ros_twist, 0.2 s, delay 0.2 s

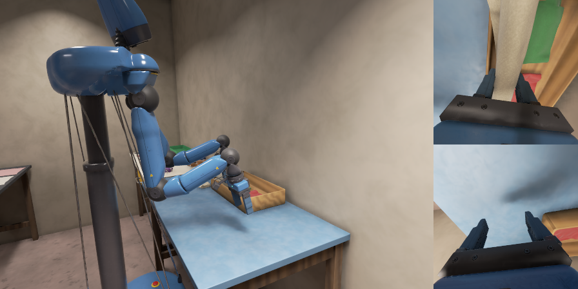R 426 -350 111, 24 0 -97, -6 100 -1, 80. L 531 14 108, 15 0 -99, 99 5 15, 43. Base. Camera -11 -1195 541, 36 92 -17, 93 -37 -4

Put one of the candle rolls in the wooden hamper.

right_twist: {linear: {x: 0.000, y: 0.000, z: 0.000}, angular: {x: 0.00, y: 0.00, z: 0.00}}
right_gripper: {position: 0.080}
left_twist: {linear: {x: 0.075, y: -0.003, z: -0.029}, angular: {x: 0.00, y: 0.06, z: 0.00}}
left_gripper: {position: 0.041}
cmd_vel: {linear: {x: 0.000, y: 0.000}, angular: {z: 0.00}}
